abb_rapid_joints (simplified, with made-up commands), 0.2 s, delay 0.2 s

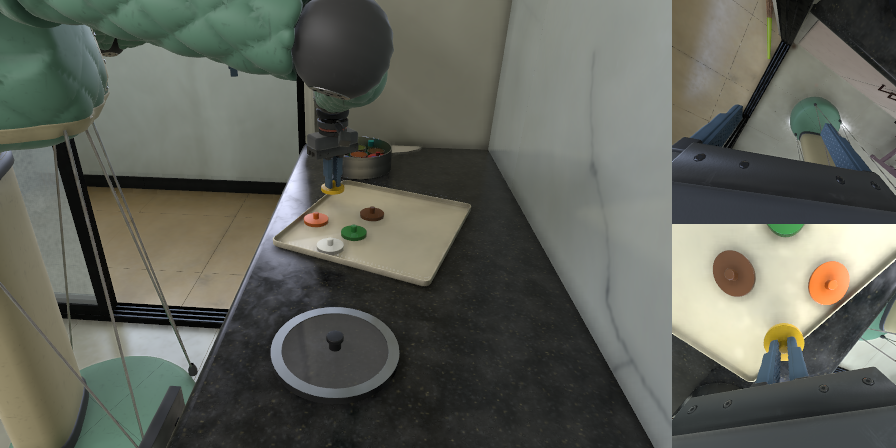R joints 80 33 -107 111 -107 72 -25, 643 -47 63, 0 0 -100, -96 -29 0, 11. L joints -10 65 12 139 73 -108 41, 456 451 242, 0 0 -100, 0 -100 0, 110. Torso joints 801. Base. Camera 393 -1066 515, 22 85 -47, 97 -24 0
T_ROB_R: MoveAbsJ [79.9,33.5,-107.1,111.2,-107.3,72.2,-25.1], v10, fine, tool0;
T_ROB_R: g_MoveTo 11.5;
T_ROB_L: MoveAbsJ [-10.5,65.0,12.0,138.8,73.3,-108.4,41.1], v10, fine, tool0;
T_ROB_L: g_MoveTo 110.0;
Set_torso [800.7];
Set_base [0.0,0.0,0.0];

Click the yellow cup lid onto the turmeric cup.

T_ROB_R: MoveAbsJ [82.2,25.5,-104.1,103.3,-101.7,74.7,-26.7], v300, fine, tool0;
T_ROB_R: g_MoveTo 7.3;
T_ROB_L: MoveAbsJ [-10.3,65.0,11.9,138.8,73.4,-108.4,41.2], v10, fine, tool0;
Set_torso [799.9];
